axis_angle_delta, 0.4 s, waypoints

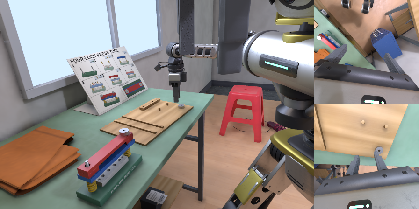R 218 -453 80, 0 0 -100, -41 -91 0, 42. L 361 180 382, 0 0 -100, 0 100 0, 110. Base. Camera 462 421 424, -16 -91 -38, -98 20 -7

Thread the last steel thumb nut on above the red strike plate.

right position: -3.0 -3.5 -2.3; rotation: -0.01 0.00 1.00 15.8
left position: 0.0 0.0 0.0
base: 0.0 0.0 0.0
